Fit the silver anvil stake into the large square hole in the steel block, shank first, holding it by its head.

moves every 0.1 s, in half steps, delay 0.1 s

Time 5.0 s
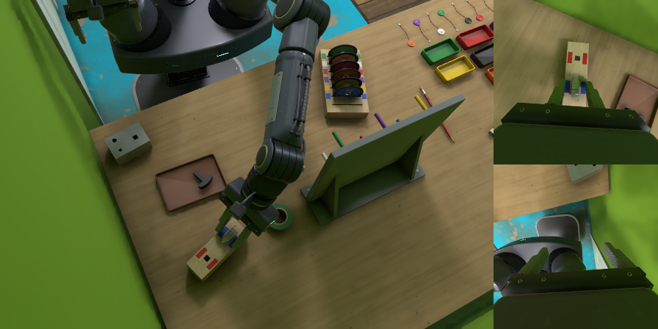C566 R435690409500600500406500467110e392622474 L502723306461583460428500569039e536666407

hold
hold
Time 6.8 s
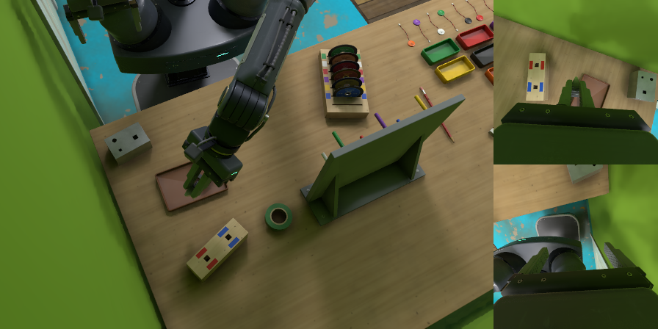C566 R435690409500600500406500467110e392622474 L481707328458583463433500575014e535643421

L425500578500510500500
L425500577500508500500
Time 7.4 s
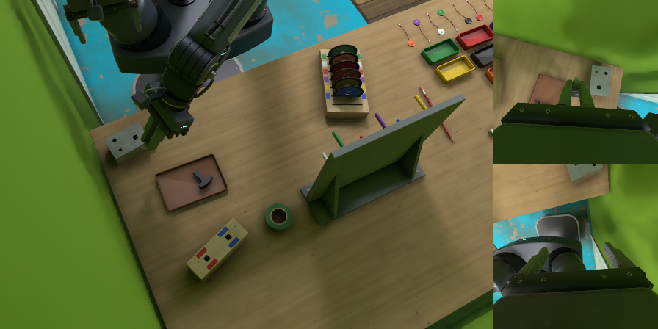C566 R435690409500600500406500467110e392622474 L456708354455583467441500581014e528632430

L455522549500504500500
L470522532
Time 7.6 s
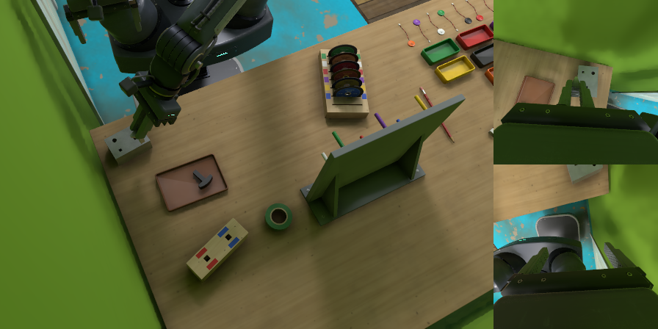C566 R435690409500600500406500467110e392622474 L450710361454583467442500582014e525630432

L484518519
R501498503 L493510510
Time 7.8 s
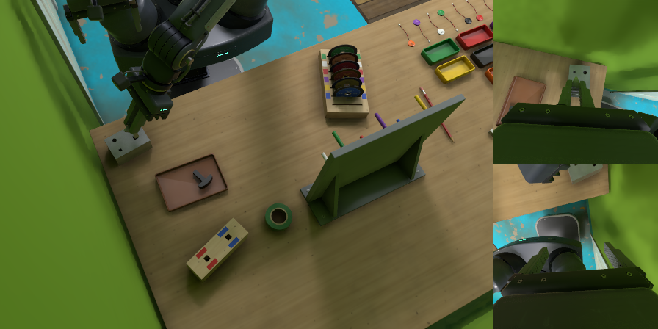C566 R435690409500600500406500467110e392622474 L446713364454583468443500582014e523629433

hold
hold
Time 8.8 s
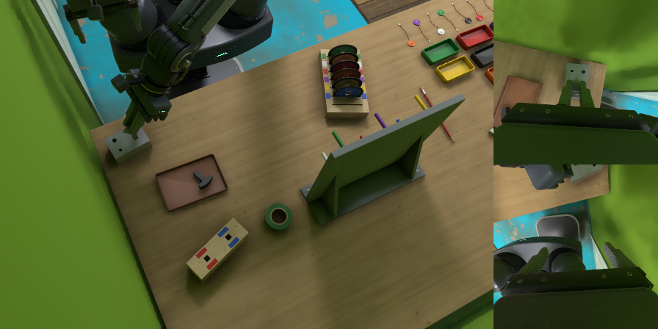C566 R435690409500600500406500467110e392622474 L445716365454583468443500582014e522630432

L501508503
L501508503
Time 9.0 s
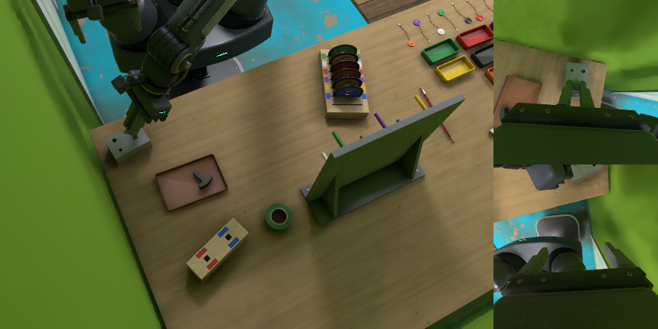C566 R435690409500600500406500467110e392622474 L445717365454583468443500582014e522630431

L501508503
L501510503
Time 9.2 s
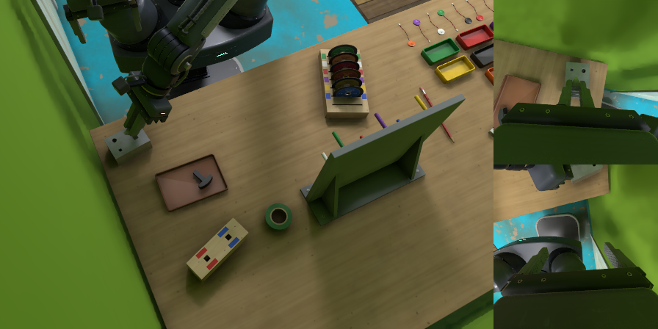C566 R435690409500600500406500467110e392622474 L445718365454583468443500582014e521630431

L501510503
L501508503
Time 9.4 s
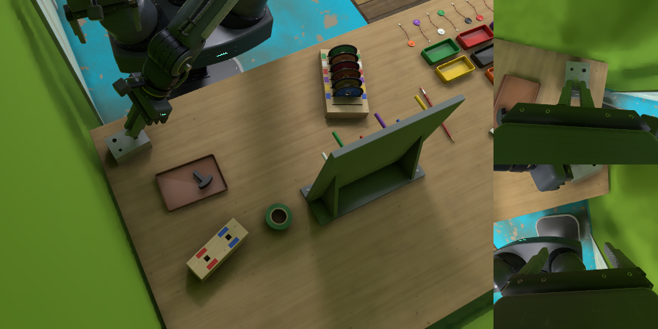C566 R435690409500600500406500467110e392622474 L445719365454583468443500582014e521631430

L501508503
L501508503
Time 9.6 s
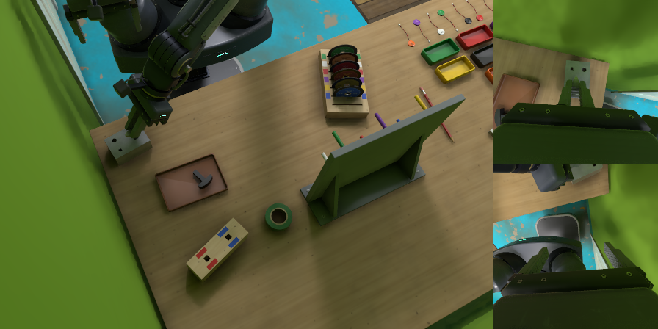C566 R435690409500600500406500467110e392622474 L445720365454583468443500582014e521631430

L502508501
L502508501
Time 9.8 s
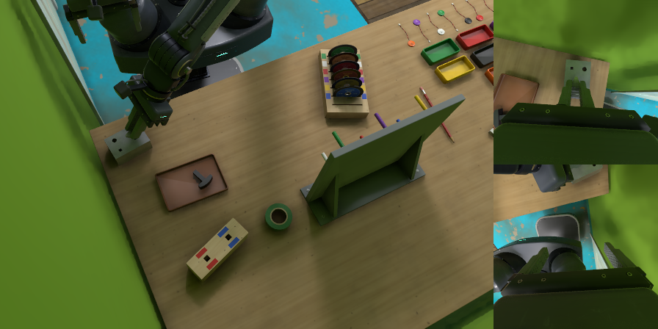C566 R435690409500600500406500467110e392622474 L445721365454583468443500582014e521631430

L501508503
L501510503
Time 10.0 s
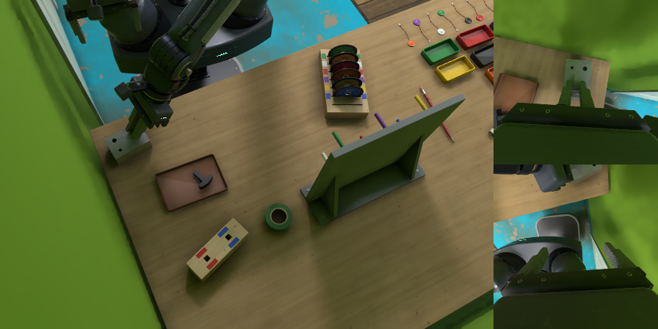C566 R435690409500600500406500467110e392622474 L445723365454583468443500582014e521632429

L501508503
L501508503
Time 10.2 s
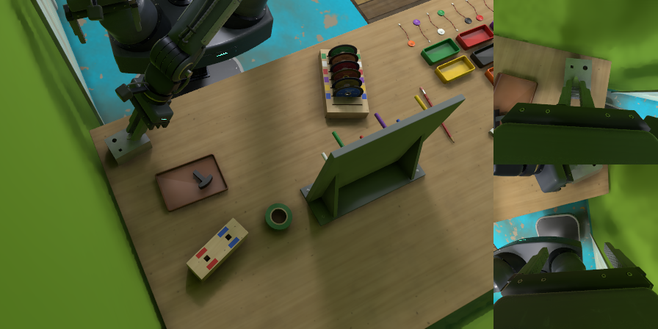C566 R435690409500600500406500467110e392622474 L445724365454583468443500582014e520632429

L501508503
L501508503
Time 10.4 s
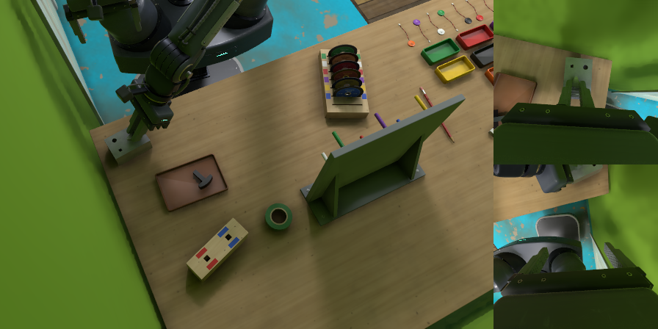C566 R435690409500600500406500467110e392622474 L445725365454583468443500582014e520633428

L501510503
L501512503
hold
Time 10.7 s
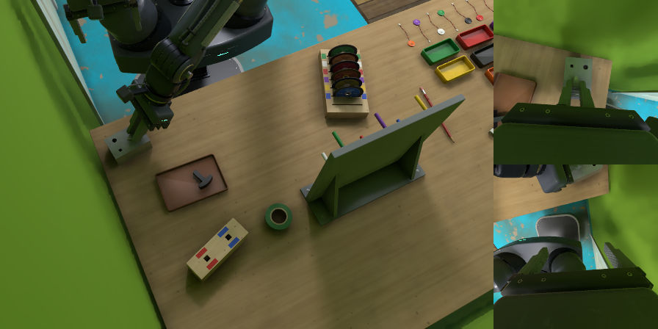C566 R435689409500600500406500467110e392622474 L445725365454582468443500582014e520633428

L500498500500500500500
hold
hold
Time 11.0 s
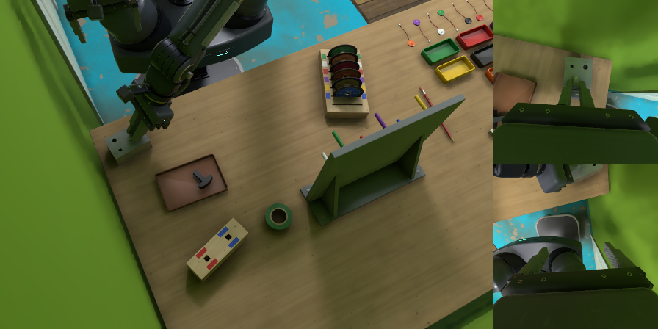C566 R435690409500600500406500467110e392622474 L445725365454583468443500582014e520633428

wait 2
L501500503500500500525
hold
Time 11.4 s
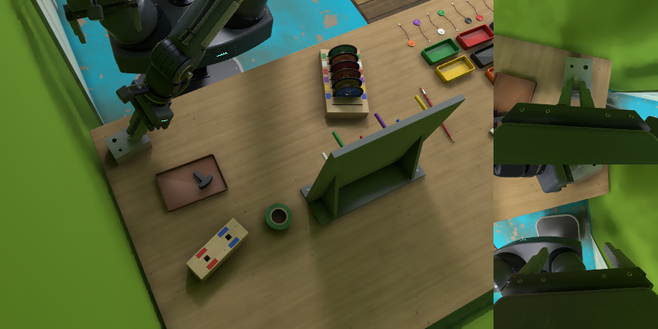C566 R435690409500600500406500467110e392622474 L445725365454583468443500582014e520633428

hold
hold
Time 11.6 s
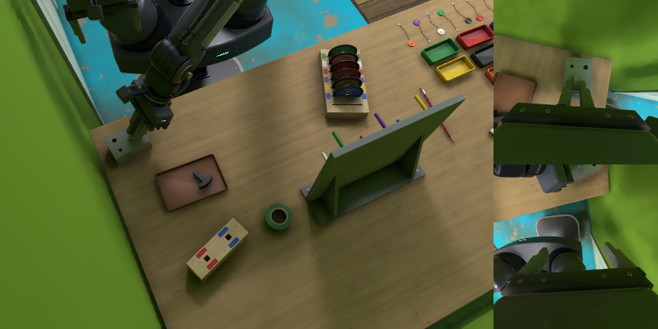C566 R435690409500600500406500467110e392622474 L445725365454583468443500582019e520633428

L500498500
hold
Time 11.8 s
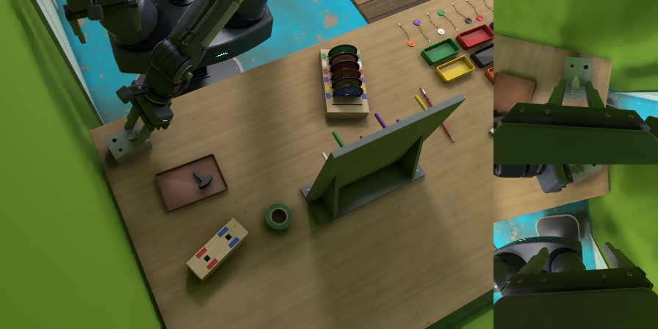C566 R435690409500600500406500467110e392622474 L445725365454583468443500582039e520633428

hold
L503492504
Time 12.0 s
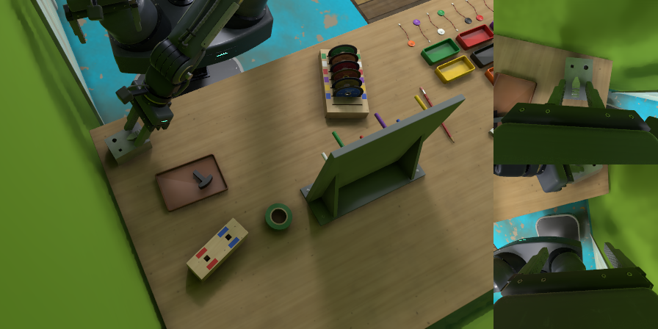C566 R435690409500600500406500467110e392622474 L445725365454583468443500582039e520633428

L505482507
L509468509
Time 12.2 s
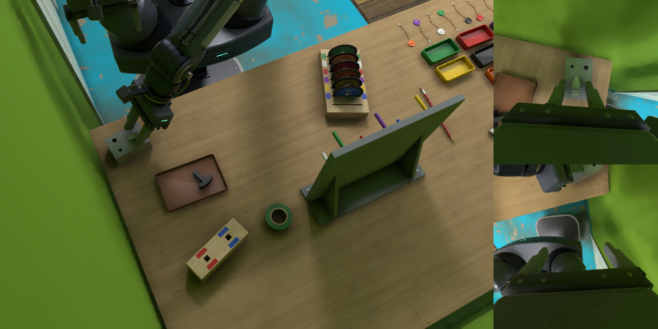C566 R435690409500600500406500467110e392622474 L445724365454583468443500582039e520633428

L511456510
L514442512
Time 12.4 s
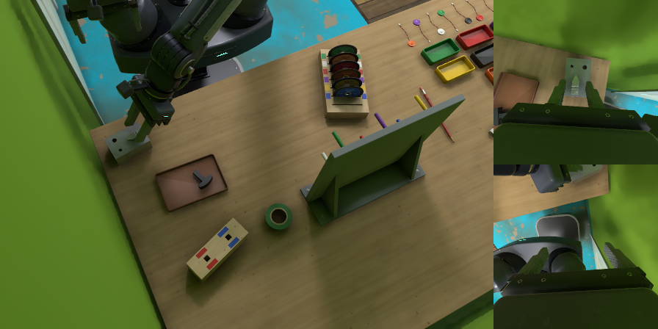C566 R435690409500600500406500467110e392622474 L446720366454583468443500582039e522631430

L518432513
L518434513
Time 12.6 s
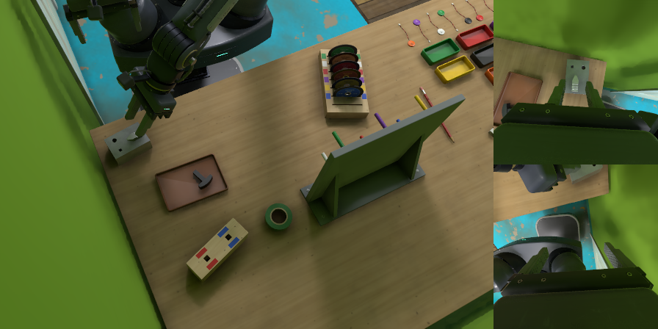C566 R435690409500600500406500467110e392622474 L448714367454583468443500582039e524629433

L516444513
L511456510
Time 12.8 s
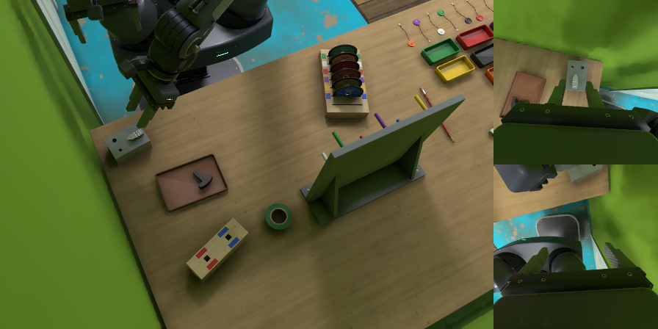C566 R435690409500600500406500467110e392622474 L450707368454583468443500582039e527626437

L507470508
L504484504
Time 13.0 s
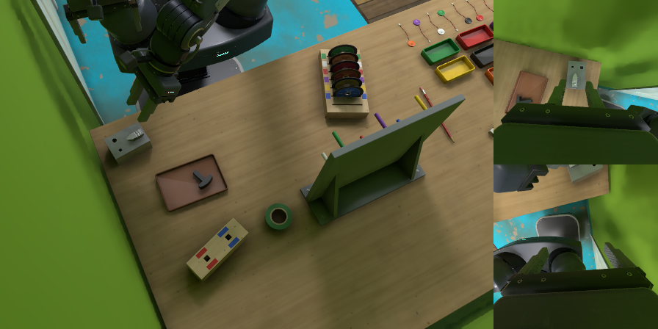C566 R435690409500600500406500467110e392622474 L451702369454583468443500582039e528625440

hold
hold
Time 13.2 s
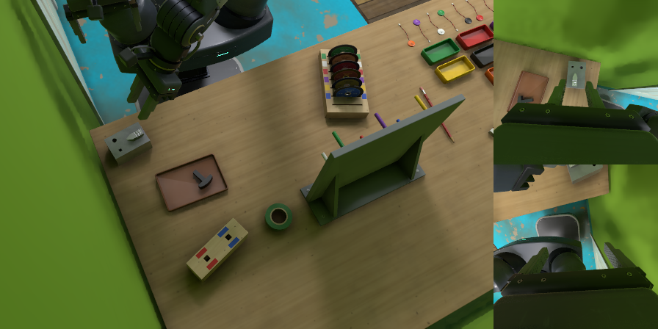C566 R435690409500600500406500467110e392622474 L451701369454583468443500582039e529624441

hold
hold
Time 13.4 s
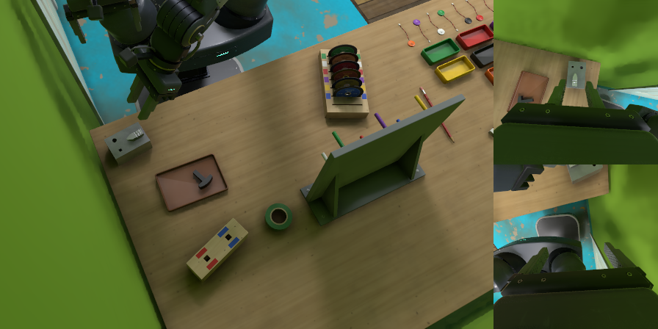C566 R435690409500600500406500467110e392622474 L451701369454583468443500582039e529624441

hold
hold
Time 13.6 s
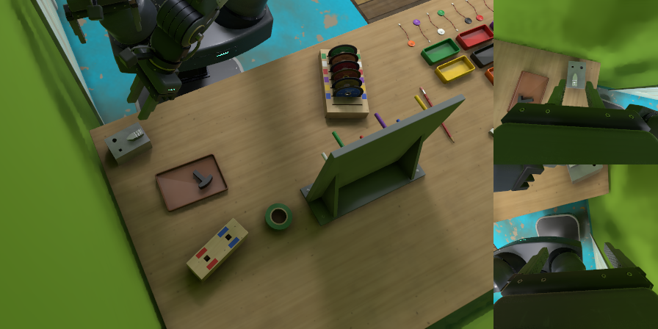C566 R435690409500600500406500467110e392622474 L451701369454583468443500582039e529624441

L501500503
hold
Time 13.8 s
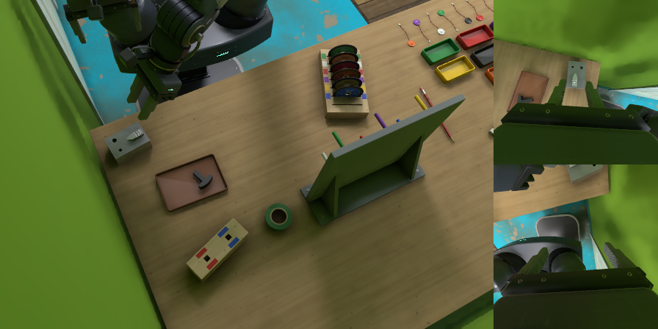C566 R435690409500600500406500467110e392622474 L451701369454583468443500582039e529624441

hold
hold
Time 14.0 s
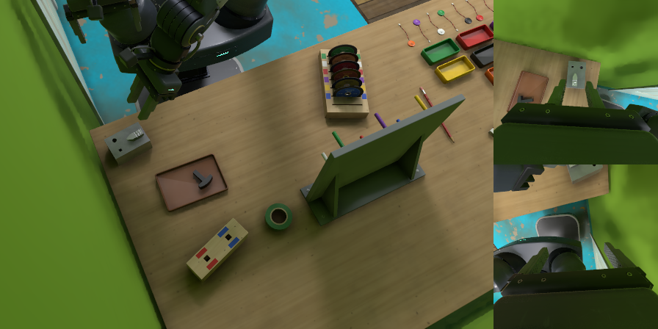C566 R435690409500600500406500467110e392622474 L451701369454583468443500582039e529624441

done
